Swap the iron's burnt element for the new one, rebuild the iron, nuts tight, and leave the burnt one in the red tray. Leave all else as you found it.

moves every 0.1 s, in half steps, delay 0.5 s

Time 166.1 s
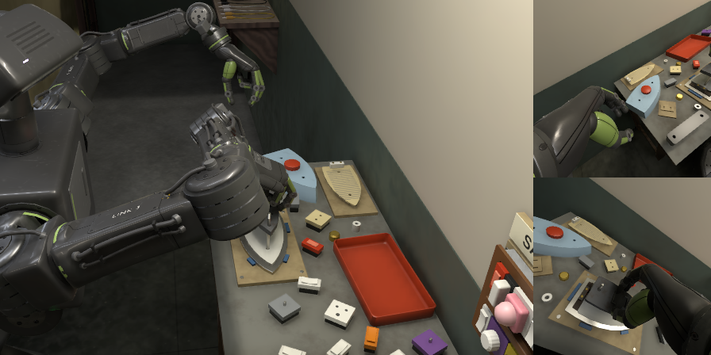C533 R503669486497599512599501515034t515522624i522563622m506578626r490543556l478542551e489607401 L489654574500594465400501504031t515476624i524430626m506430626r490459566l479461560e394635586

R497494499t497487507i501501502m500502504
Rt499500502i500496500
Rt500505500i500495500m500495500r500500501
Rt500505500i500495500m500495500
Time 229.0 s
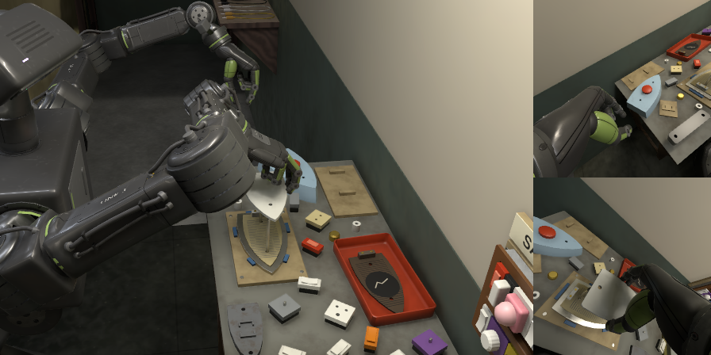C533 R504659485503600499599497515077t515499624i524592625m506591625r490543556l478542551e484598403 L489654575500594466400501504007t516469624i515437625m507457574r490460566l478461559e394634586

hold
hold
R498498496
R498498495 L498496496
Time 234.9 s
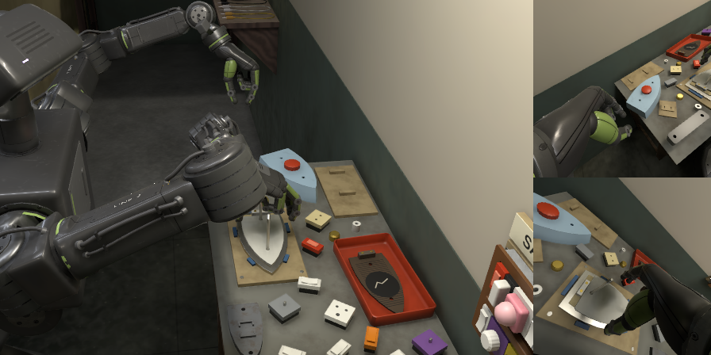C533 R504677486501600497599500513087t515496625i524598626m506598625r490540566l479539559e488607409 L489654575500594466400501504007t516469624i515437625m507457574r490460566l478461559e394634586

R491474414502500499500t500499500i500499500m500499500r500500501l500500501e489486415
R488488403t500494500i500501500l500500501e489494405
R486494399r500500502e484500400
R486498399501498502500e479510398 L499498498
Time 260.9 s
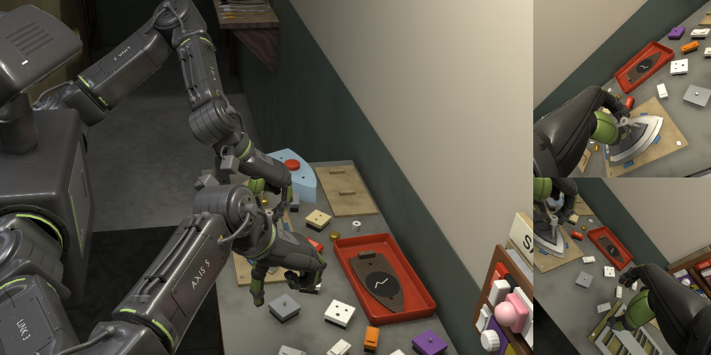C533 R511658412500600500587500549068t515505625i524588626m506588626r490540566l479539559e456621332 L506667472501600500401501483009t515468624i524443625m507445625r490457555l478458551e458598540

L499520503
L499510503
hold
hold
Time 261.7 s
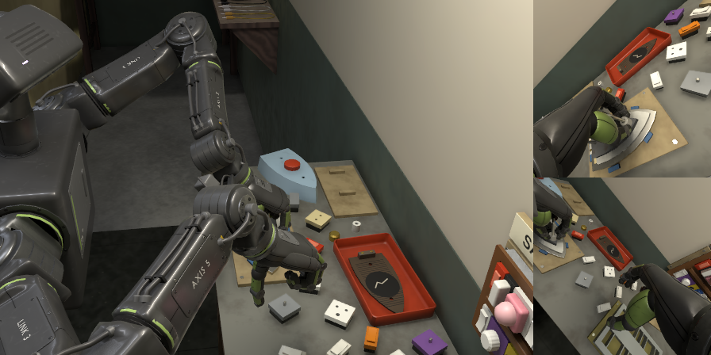C533 R511658412500600500587500549068t515505625i524588626m506588626r490540566l479539559e456621332 L506681473501600500401501483009t515468624i524443625m507445625r490457555l478458551e463605539

L499482503t500510499i500488499m500485499r500501502l500501501e493484494
L498466501t500509500i500488500r500502506l501502505e489482500
L498444501t500504500i500492500m499491500r500501504l500502503
L503422503t500499500r500501503l501502505
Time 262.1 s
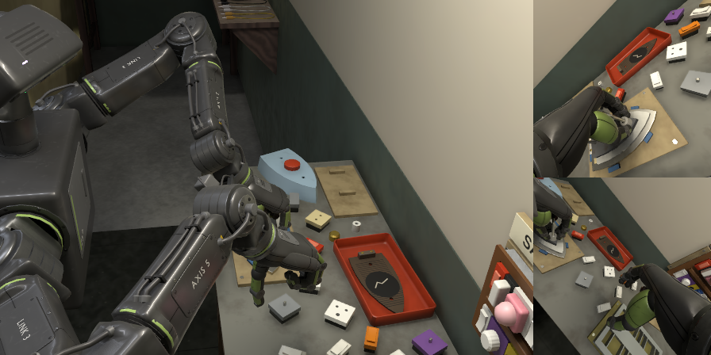C533 R511658412500600500587500549068t515505625i524588626m506588626r490540566l479539559e456621332 L506681473501600500401501483011t515469625i524442626m507444626r490457555l478458551e463605539

L518416512r500501505l500501504
L536426521500502500500l501501504
L561450534502504499500r500500504
L582472543502504499500e500512511
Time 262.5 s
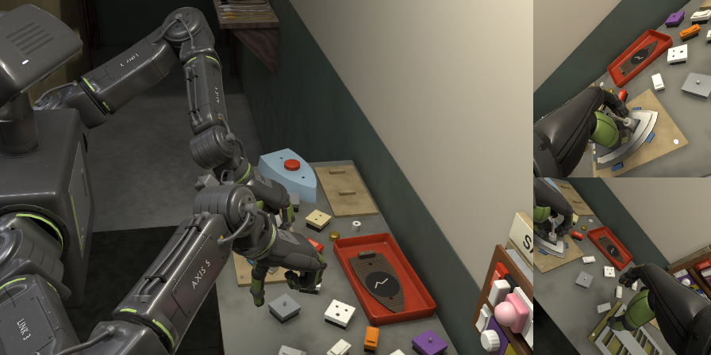C533 R511658412500600500587500549068t515505625i524588626m506588626r490540566l479539559e456621332 L506676473501600500401501483032t515478624i524431625m507431625r490459559l478459554e460601540

L592490549500504500500l500500501e510520507
L594496550e515526504
L594498550499504498500e520530500
L592502549499504498500e523532492
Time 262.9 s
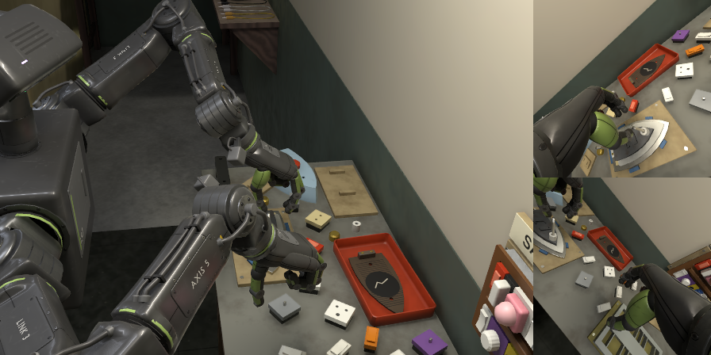C533 R511658412500600500587500549068t515505625i524588626m506588626r490540566l479539559e456621332 L512660476501600500401501484031t515476624i524430626m506430625r490460564l479461559e456598543

L586512547499504498500
L578530542501504497500
L557556530
L534578518
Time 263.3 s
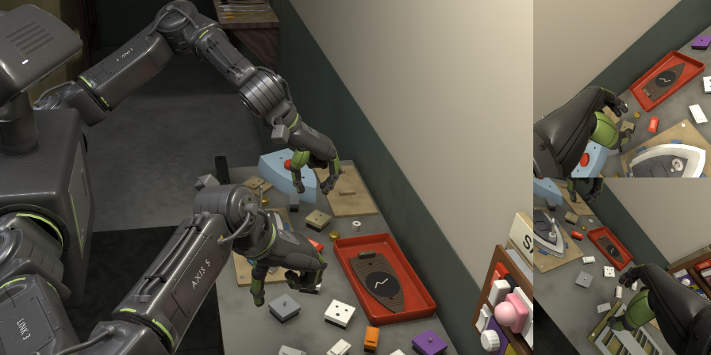C533 R511658412500600500587500549068t515505625i524588626m506588626r490540566l479539559e456621332 L533657486500600500401500487031t515476624i524430626m506430625r490460566l479461560e459603544

L513588510e515540500
L502582504e511532500
L497560499e508526499
L496538500e504518500
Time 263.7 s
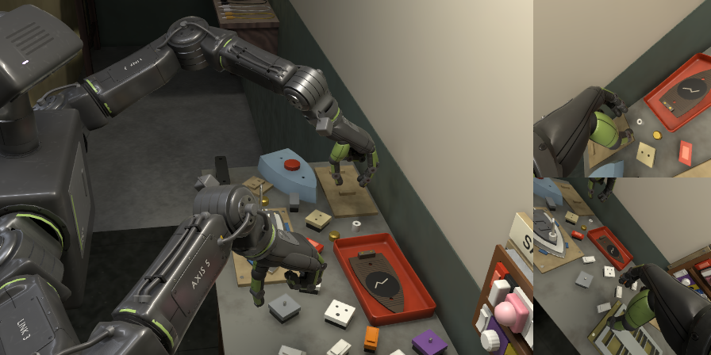C533 R511658412500600500587500549068t515505625i524588626m506588626r490540566l479539559e456621332 L551662496501600500400501490031t515476624i524430626m506430625r490460566l479461560e465612541

L496518500
hold
hold
hold
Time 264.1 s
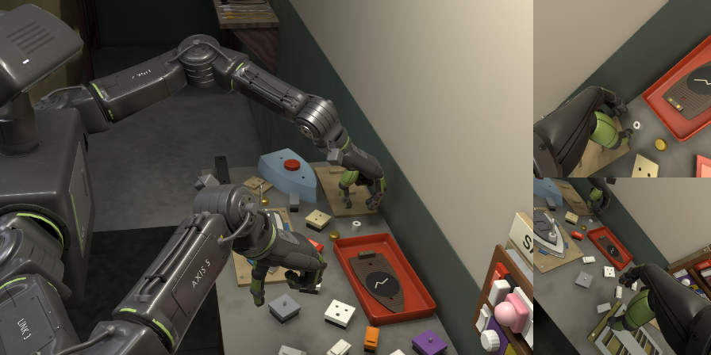C533 R511658412500600500587500549068t515505625i524588626m506588626r490540566l479539559e456621332 L554680498501600500400501490031t515476624i524430626m506430625r490460566l479461560e468620541

L498510501
L498522501
L499528503498502501500
L500524500
L498514501500500500500
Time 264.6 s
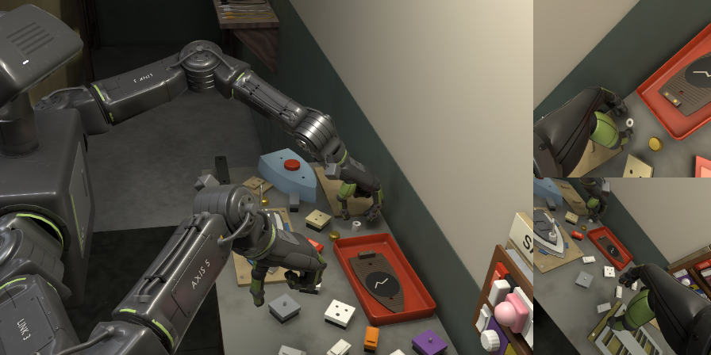C533 R511658412500600500587500549068t515505625i524588626m506588626r490540566l479539559e456621332 L554684497501600500401501490031t515476624i524430626m506430625r490460566l479461560e468621541

hold
hold
hold
Lt500496500i500506500m500505500
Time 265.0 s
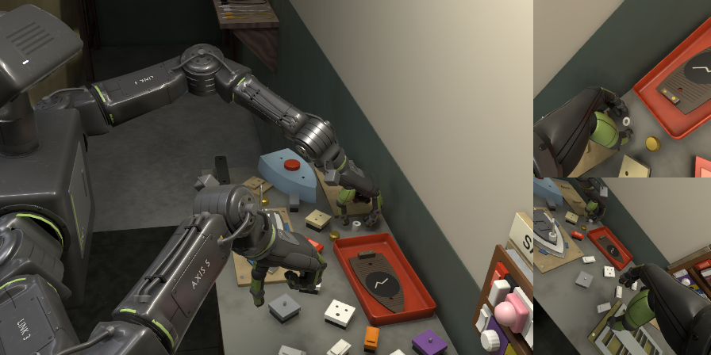C533 R511658412500600500587500549068t515505625i524588626m506588626r490540566l479539559e456621332 L554689497501600500400501491031t515476624i524430626m506430625r490460566l479461560e469624541

hold
Li500506500m500505500
Lt500497500i500506500m500505500
Lt499497500i500506500m500505500
Li500506500m500505500
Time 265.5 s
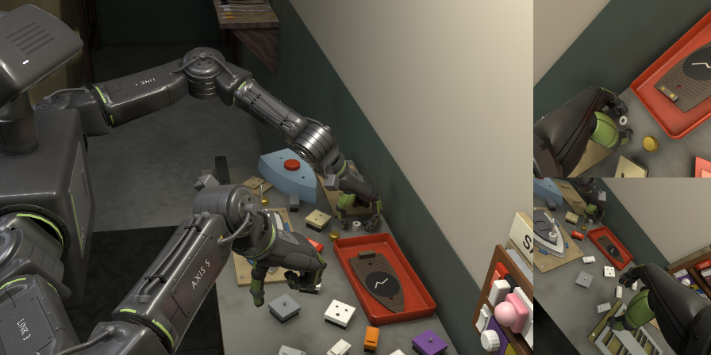C533 R511658412500600500587500549068t515505625i524588626m506588626r490540566l479539559e456621332 L554690497501600500400501491031t515476624i524430626m506430625r490460566l479461560e469625541

Lt500497501i500506500m500505500
Lt500496501i500506500m500505500
Lt501500500i500502499m500505500
Lt500496499i500503499m500501499
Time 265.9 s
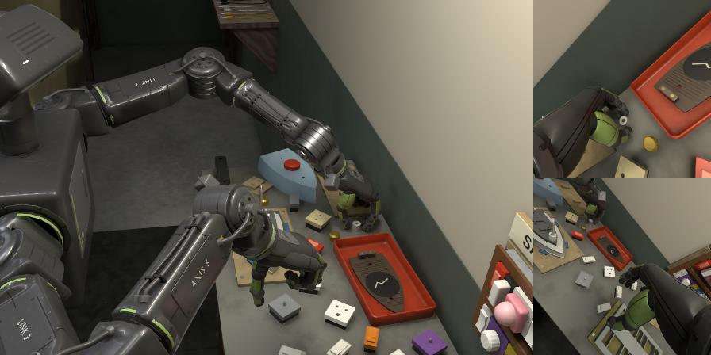C533 R511658412500600500587500549068t515505625i524588626m506588626r490540566l479539559e456621332 L554690497501600500400501491019t516472624i524438626m506437625r490460566l479461560e469625541

Lt501491497i499504498m500502498r500500499l500500499
Lt501486496i499505498m500503497r500500497l501500497
Lt501488497m500505498
Li499506498r500500497l501499497
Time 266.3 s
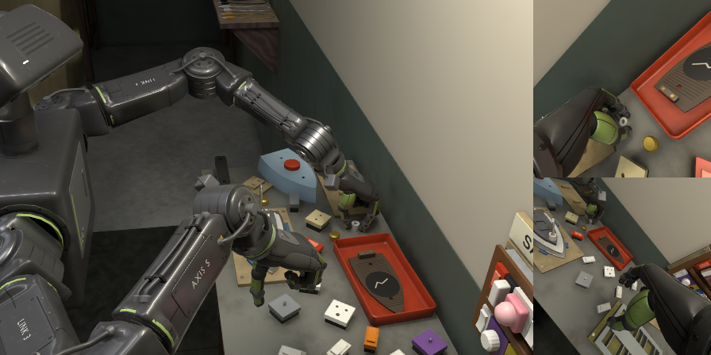C533 R511658412500600500587500549068t515505625i524588626m506588626r490540566l479539559e456621332 L554690497501600500400501491011t515470625i524444626m506442626r490460566l479461560e469625541

Lr500500497l501500497
Lt502490497i498506498l500500498
Lt502492498i498505499r500500497l500500498
Lm500504498l500500498
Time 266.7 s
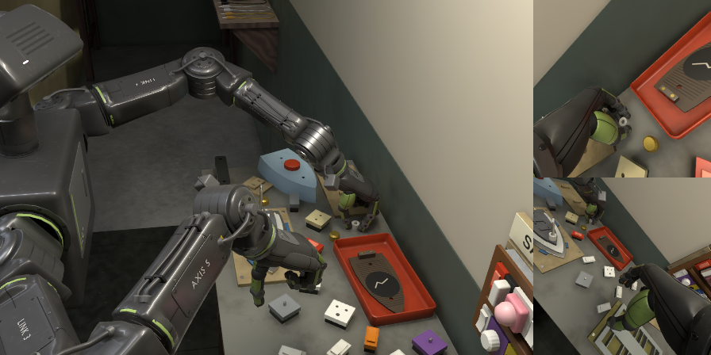C533 R511658412500600500587500549068t515505625i524588626m506588626r490540566l479539559e456621332 L554690497501600500400501491009t515468624i524445625m506442625r490460564l479461558e469625541

Lr500499497l500499498
hold
hold
L499486503t502492498r499499499l500499499
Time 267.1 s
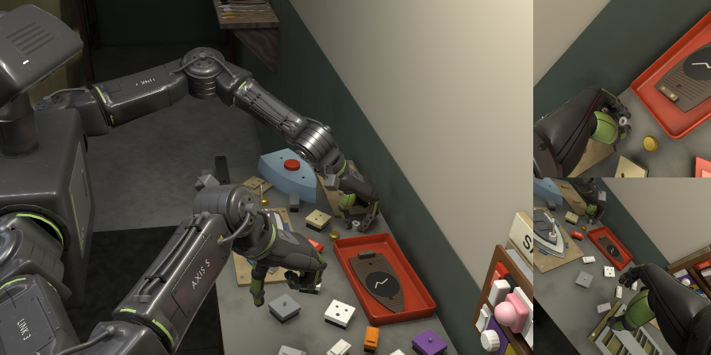C533 R511658412500600500587500549068t515505625i524588626m506588626r490540566l479539559e456621332 L554690497501600500400501491009t514467624i524445625m506443625r490460561l479461555e469625541

L499472503
L498450501
L498432501e494466496
L498412501e489458496
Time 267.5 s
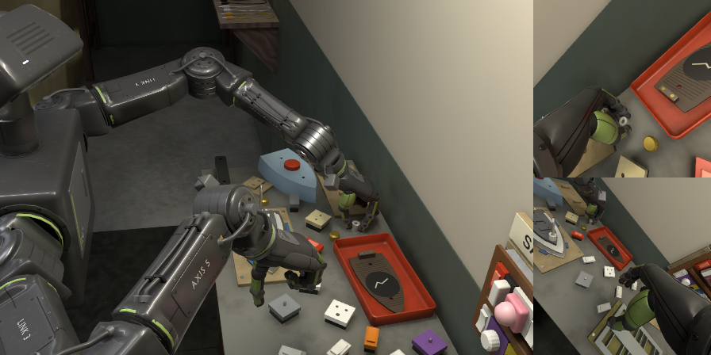C533 R511658412500600500587500549068t515505625i524588626m506588626r490540566l479539559e456621332 L554690497501600500400501491009t514468624i524445626m506443625r491459558l479460553e469625541

L496404502e488458497
L486406502
L470418502500498500500
L446440502
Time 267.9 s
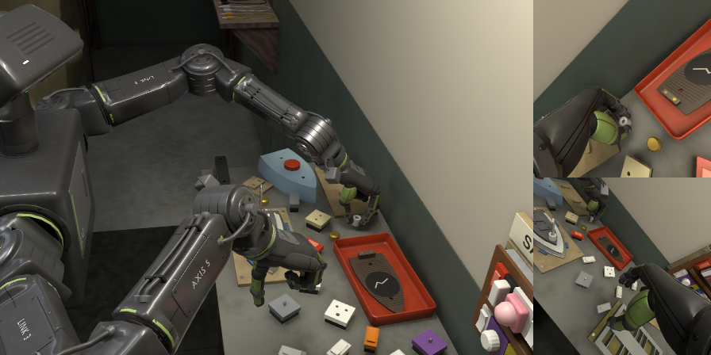C533 R511658412500600500587500549068t515505625i524588626m506588626r490540566l479539559e456621332 L554683497501600500400501491009t515468624i524445626m506443625r490458557l478459552e468620541

L425462502500498500500
L409482501500496500500t502491497i498506497r500499499e455468542
L402494500t503490497l500499499e452470541
L399500499499496503500t503489497i498506497m499505498r500499499e454478540
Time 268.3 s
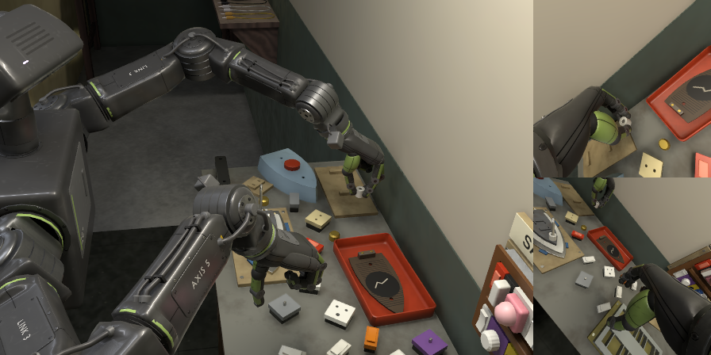C533 R511658412500600500587500549068t515505625i524588626m506588626r490540566l479539559e456621332 L552663497501600500400501491009t515468624i524445626m506443625r490458557l478459552e464611542

L398500501499496503500t503488497i499507498e455484537
L400498500501496502500e456486535
L403498499501496502500e460488528
L419500499e467490523
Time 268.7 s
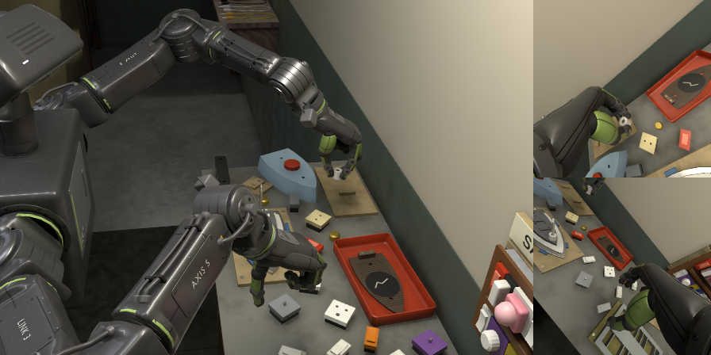C533 R511658412500600500587500549068t515505625i524588626m506588626r490540566l479539559e456621332 L538656497502600500401502489009t515468624i524445626m506443625r490458557l478459552e457605549

L436504500499498503500e475494518
L461510500e487498510
L481514502
L494510501500500500500
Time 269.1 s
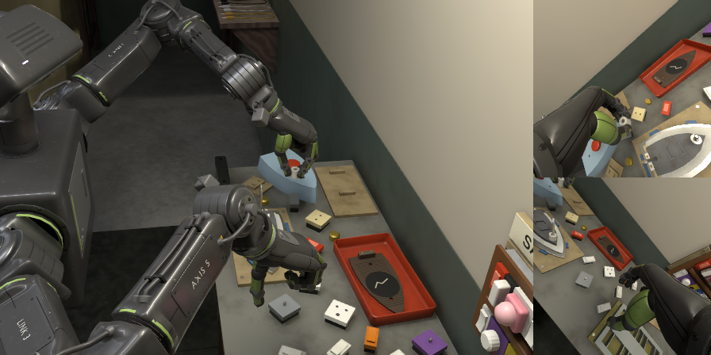C533 R511658412500600500587500549068t515505625i524588626m506588626r490540566l479539559e456622332 L514656497501600500401501485008t515467624i525445626m506443625r490457556l478458551e444601559

hold
hold
L498498501
hold
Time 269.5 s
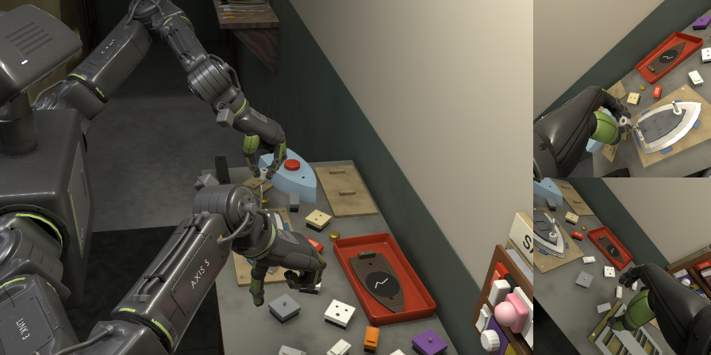C533 R511658412500600500587500549068t515505625i524588626m506588626r490540566l479539559e456621332 L503658497501600500401501484008t515467624i525445626m506443625r490457556l478458551e441600561

L498504501t501489497i497508497
L499508498
L499510498
L500508500
L498506501
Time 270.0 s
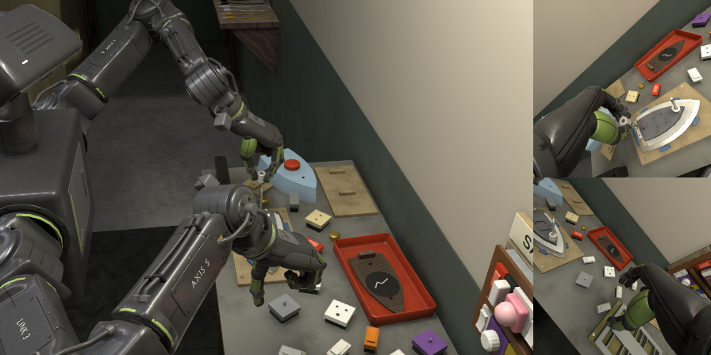C533 R511658412500600500587500549068t515505625i524588626m506588626r490540566l479539559e456621332 L502659497501600500401501484008t515467624i525445626m506443625r490457556l478458551e441600561

L498506501
hold
hold
hold
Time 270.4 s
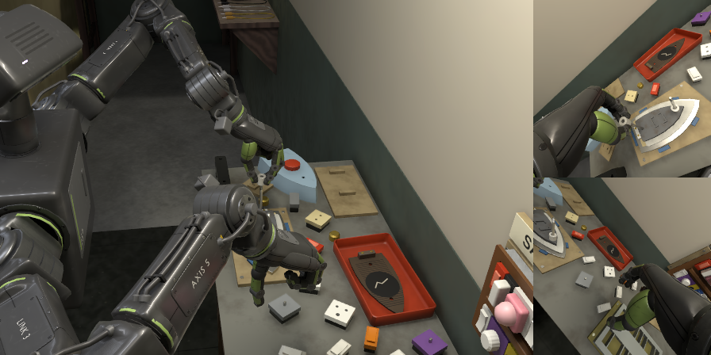C533 R511658412500600500587500549068t515505625i524588626m506588626r490540566l479539559e456621332 L502661496501600500401501484008t514467624i523445626m505443625r490457556l478458551e442601561

L498504501
L498510501
L498514501
L498512501
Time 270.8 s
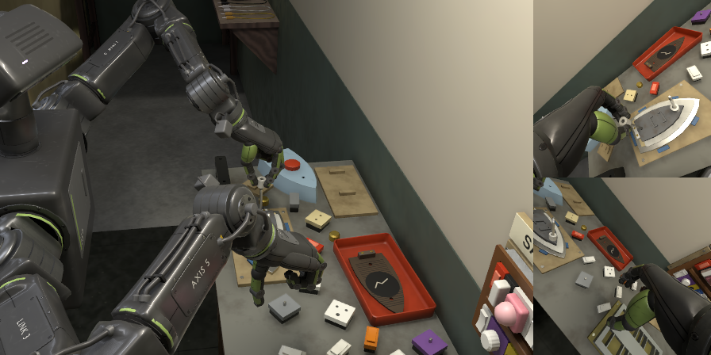C533 R511658412500600500587500549068t515505625i524588626m506588626r490540566l479539559e456621332 L503662496501600500401501484008t514467624i523445626m505443625r490457556l478458551e443602561

L498508501
hold
L498498501
hold
L498498501
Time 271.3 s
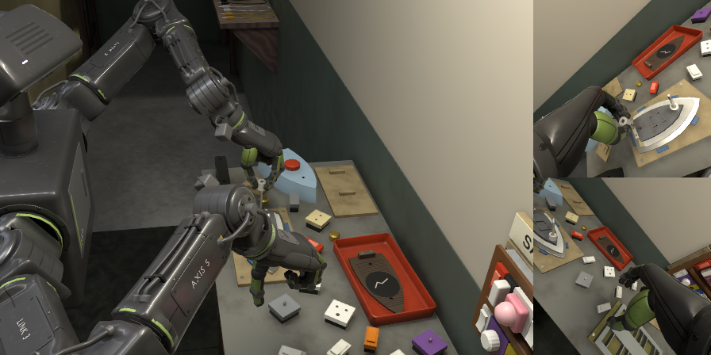C533 R511658412500600500587500549068t515505625i524588626m506588626r490540566l479539559e456621332 L503665496501600500401501484008t514467624i523445626m505443625r490457556l478458551e443603561

L498508501
L498522501
L498536501
L498548501e514516498
L498548501e515516495
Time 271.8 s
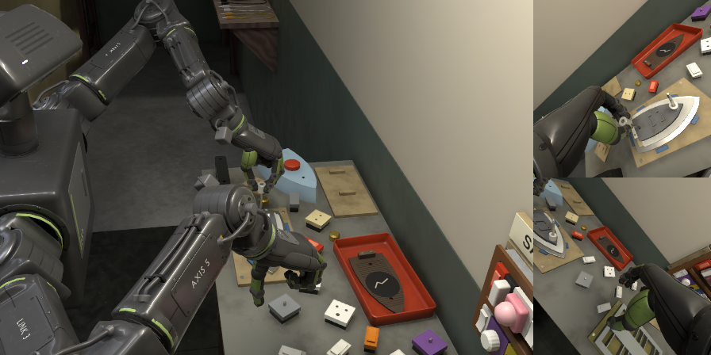C533 R511658412500600500587500549068t515505625i524588626m506588626r490540566l479539559e456621332 L503666496501600500401501484008t514467624i523445626m505443625r490457556l478458551e444603561

L498542501e514516498
L498530501
L498520501
L498510501
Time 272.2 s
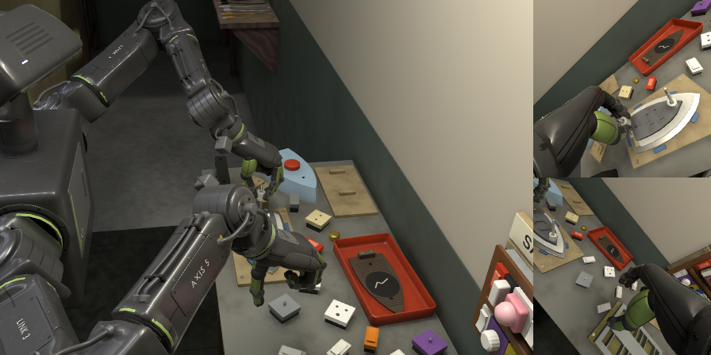C533 R511658412500600500587500549068t515505625i524588626m506588626r490540566l479539559e456621332 L503672496501600500401501484008t514467624i523445626m505443625r490457556l478458551e445605561

hold
hold
L498498501t501494498i499504498m500502499
L498496501t500501500i500501500m500501500
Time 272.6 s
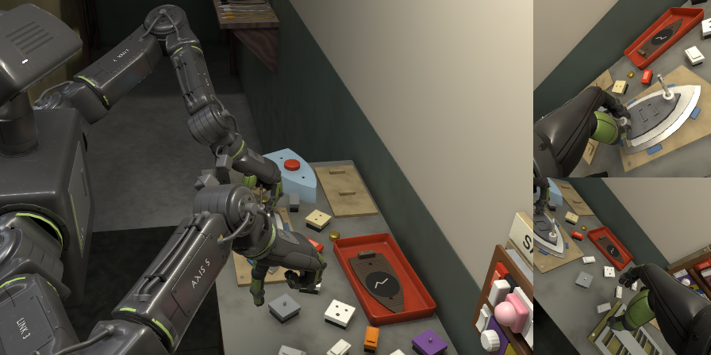C533 R511658412500600500587500549068t515505625i524588626m506588626r490540566l479539559e456621332 L503680497501600500401501484008t514467624i523445626m505443625r490457556l478458551e448609561

Lt500502500i500498500m500498500
L498492501t500504500i500496500m500495500
L498482501t501509500i500486500m500488500r500501502l500501501
L498470501t501520500i499474499m500477500r500503503l501503503
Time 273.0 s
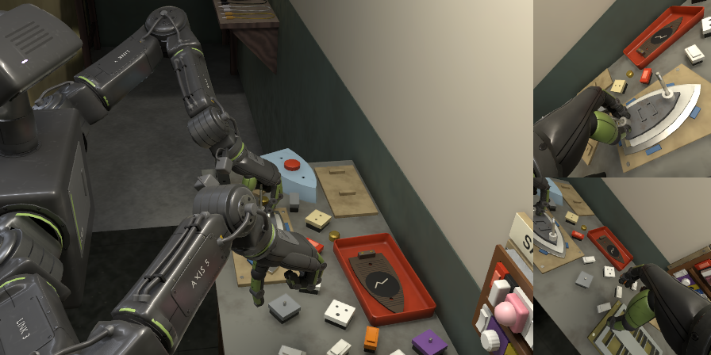C533 R511658412500600500587500549068t515505625i524588626m506588626r490540566l479539559e456621332 L503681497501600500401501484008t514468624i523445626m505443625r490457556l478458551e449609561

L499450503500498500500t501529500i500467499m500470500r500502506l500501504
L500430504t501534498i500465499m501465500r500501504l500501503
L504422514503498501500i500476499m501474500r500500503l500499504e472466501
L508424527505494502500i500488498r500500502l501501504e471466499
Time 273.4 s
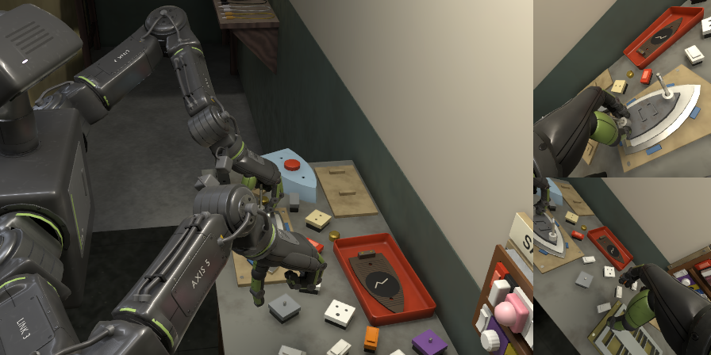C533 R511658412500600500587500549068t515505625i524588626m506588626r490540566l479539559e456621332 L503679496501600500401501484019t514473624i524439626m505438625r490458556l478458551e448609561

L516444546510490502500r500500502l501501504
L523466562512486503500r500500502
L528484575514482503500r500500502
L531494580517482504500r500500502
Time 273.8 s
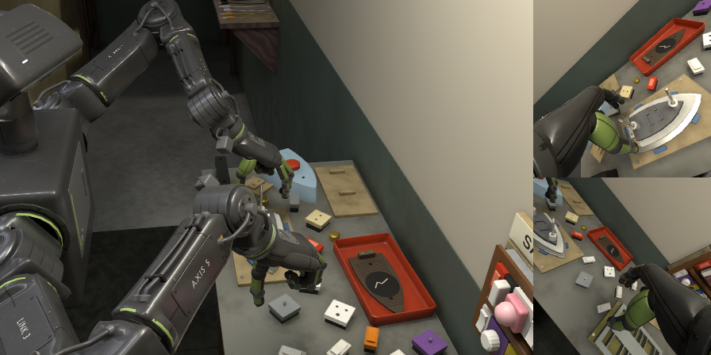C533 R511658412500600500587500549068t515505625i524588626m506588626r490540566l479539559e456621332 L503668497501600500401501483089t515505624i524400626m506402626r490460561l478460555e445605561

L531500580518482505500e500500500
L531500580516482506500e501498497
R498498501 L530498579515482504500
L530500579516482506500
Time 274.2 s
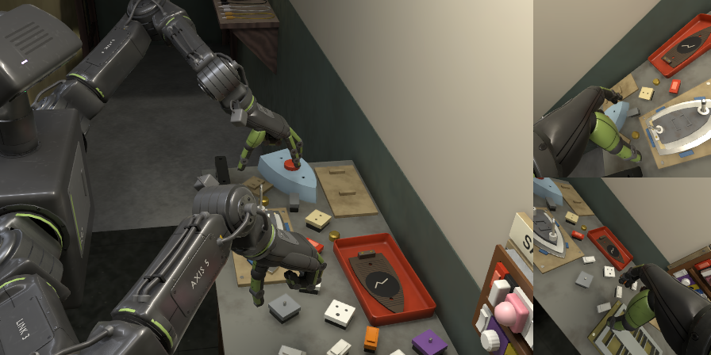C533 R511658412500600500587500549068t515505625i524588626m506588626r490540566l479539559e456621332 L507658508498600508403500475096t515513623i523394624m506394626r490460564l479461559e440600562

L529512577516482506500
L526524569515484504500
L518546551511490504500
L511564535508494503500
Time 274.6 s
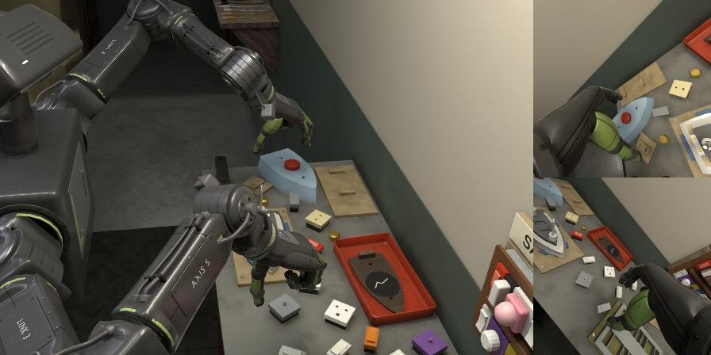C533 R511658412500600500587500549068t515505625i524588626m506588626r490540566l479539559e456621332 L515657529491598520409500460096t515513623i523394624m506394626r490460566l479461560e440601563

L505574517504496500500e521544508
L500572504e518542507
L498556501
L497534499
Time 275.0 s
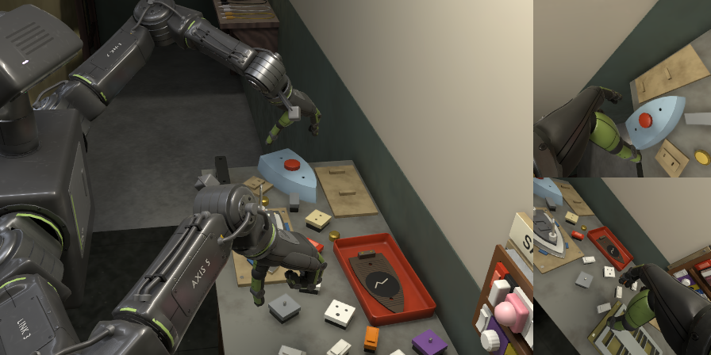C533 R511658412500600500587500549068t515505625i524588626m506588626r490540566l479539559e456621332 L521663544484595528414500449096t515513623i523394624m506394626r490460566l479461560e444605562

L497514499
hold
hold
hold
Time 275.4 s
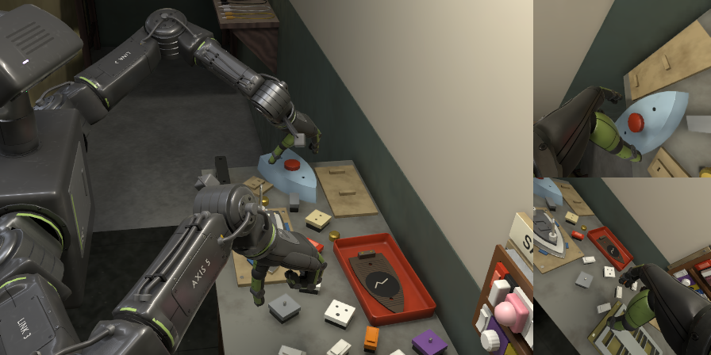C533 R511658412500600500587500549068t515505625i524588626m506588626r490540566l479539559e456621332 L522679546483594530415501448096t515513623i523394624m506394626r490460566l479461560e448612563

hold
hold
hold
hold
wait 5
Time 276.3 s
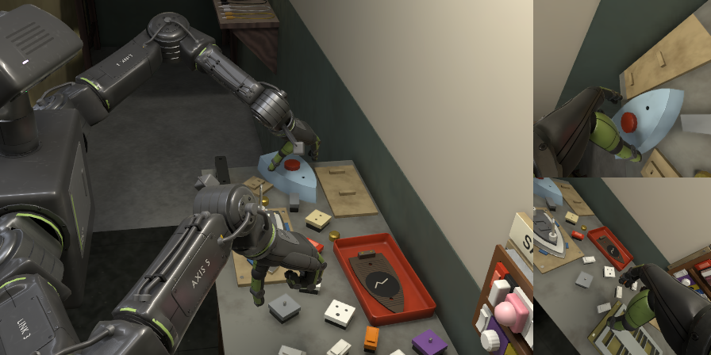C533 R511658412500600500587500549068t515505625i524588626m506588626r490540566l479539559e456621332 L522681546483594530415501448096t515513623i523394624m506394625r490460566l479461560e448613563

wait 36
L496510500
L495522498500502500500
L494528501
L494528501498502501500
L496516500
hold
hold
hold
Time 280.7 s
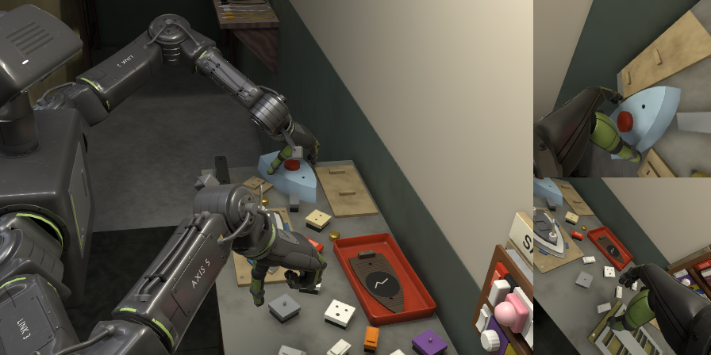C533 R511658412500600500587500549068t515505625i524588626m506588626r490540566l479539559e456621332 L521685546483594530414501449096t515513623i523394624m506394626r490460566l479461560e449615564

hold
Lt500495501i500503501m500502500
Lt500489502i500509501m500505500
hold
Lt499493501i500506500m500505500
Lt500499500i500500501m500505500
Li500500501m500505500
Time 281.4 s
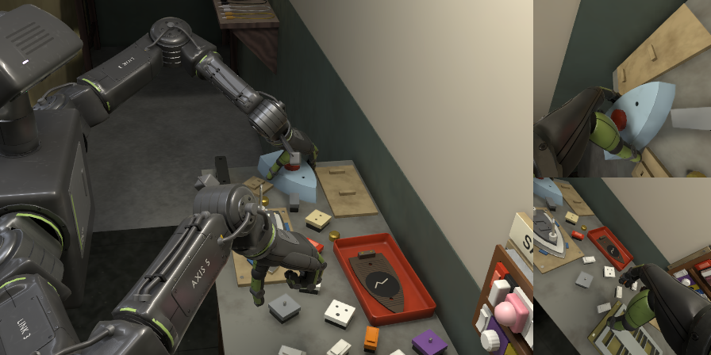C533 R511658412500600500587500549068t515505625i524588626m506588626r490540566l479539559e456621332 L521687546483594529414500449096t516512623i523395624m506394625r490460566l479461560e449616564

Lt500492501i500507501m500502500
Lt500479502i500513501m500507500r500499498l500500498
Lt500467501i499517501m500513500r500500497l501500497
Lt501466500i499517501m500514500r500500497
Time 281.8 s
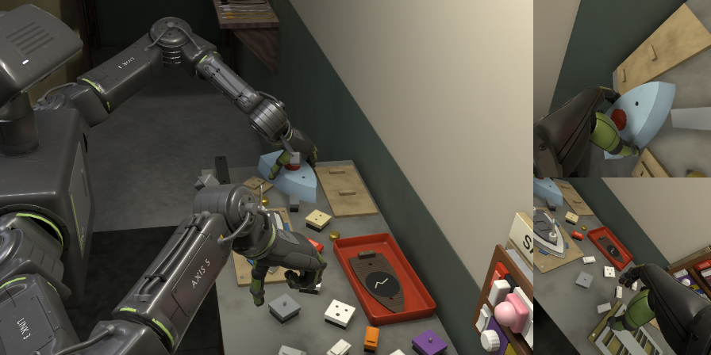C533 R511658412500600500587500549068t515505625i524588626m506588626r490540566l479539559e456621332 L521687546483594529414500449090t515505624i524400625m506400625r490460566l479461560e449616564

Li499518501m500514500r500500497l501499497
Lr500500497
Lr500500497l500500498
Lm499515500r500500497l500500498
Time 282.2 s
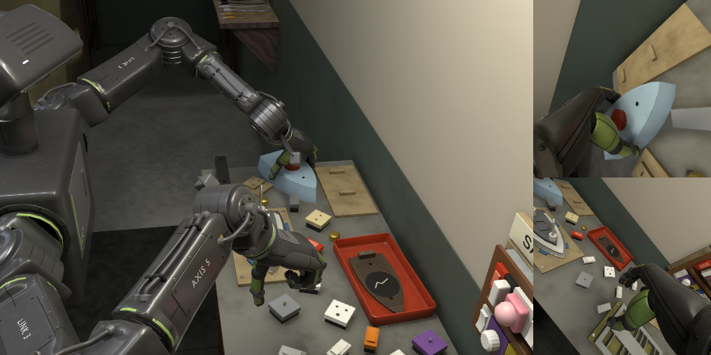C533 R511658412500600500587500549068t515505625i524588626m506588626r490540566l479539559e456621332 L521687546483594529414500449087t515504624i524402625m506401625r490460564l479461558e449616564

hold
Lr500499498l500499498
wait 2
L498486501t502467500r500499499l500499499
L498470501
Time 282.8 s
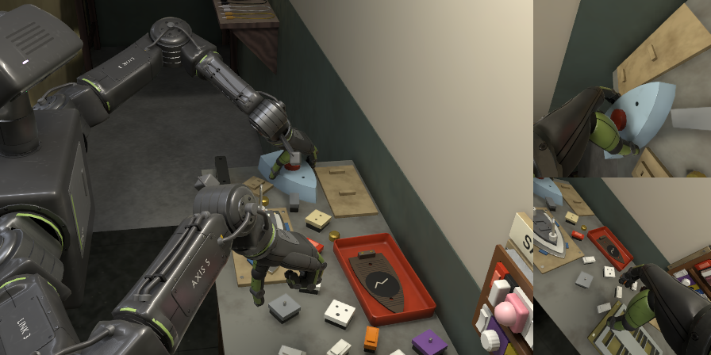C533 R511658412500600500587500549068t515505625i524588626m506588626r490540566l479539559e456621332 L521687546483594529414500449087t515503624i524402625m506401625r490460558l479460553e449616564

L498444501e487472499
L497422499i498518502r499499499l500499499e484464498
L497404499e481462497
L498398496500502500500e482460493
L495408483500504500500
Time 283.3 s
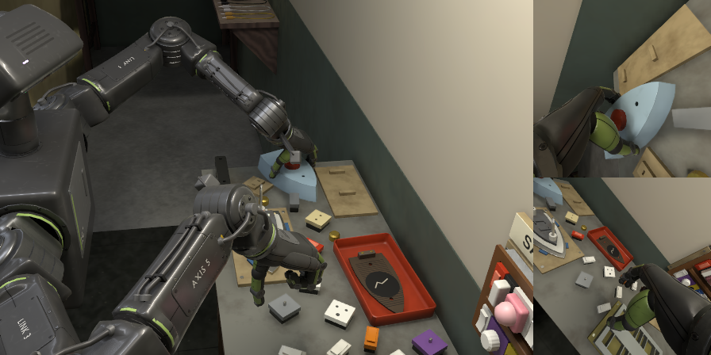C533 R511658412500600500587500549068t515505625i524588626m506588626r490540566l479539559e456621332 L521685546483594529414500449087t515503624i524402625m506401625r490459557l478459552e449616564

L488422464502506499500
L482448438500510500500
L476470416500514500500
L471486404500518500500e515474469
